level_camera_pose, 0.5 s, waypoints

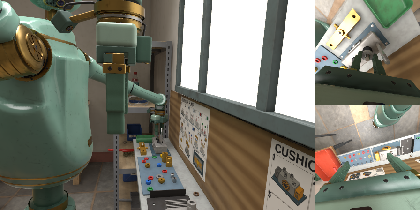R -55 65 309, 0 100 0, -10 0 99, 110. L 21 388 1287, -1 100 0, 74 1 67, 31. Base. Camera 480, 0 16 99, 100 -3 0
R486516327500600500490500599110 L505597572499600500574501567031 B500500500

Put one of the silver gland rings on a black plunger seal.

L505603572500600500573500568000 B500500499
